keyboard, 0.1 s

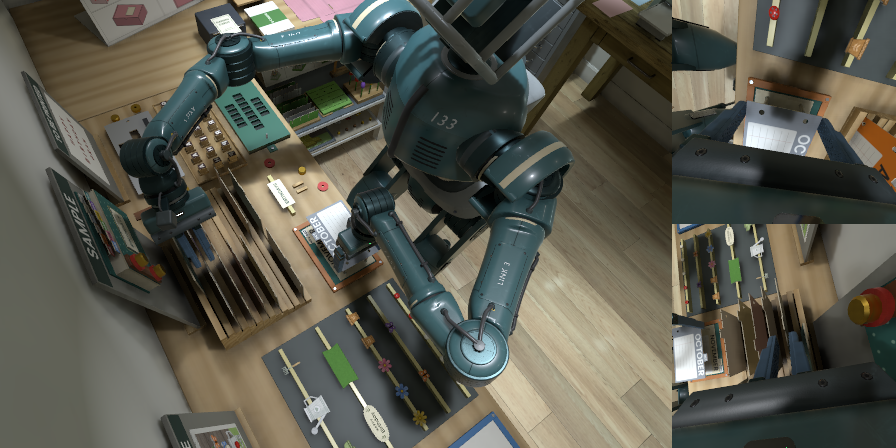R -183 740 334, 33 84 -44, -84 5 -54, 16. L 128 864 409, 0 100 -1, -84 -1 -54, 100. Base. Camera 936, 8 87 49, 100 -9 0

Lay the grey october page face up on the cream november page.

R> f4 L> f3 x4
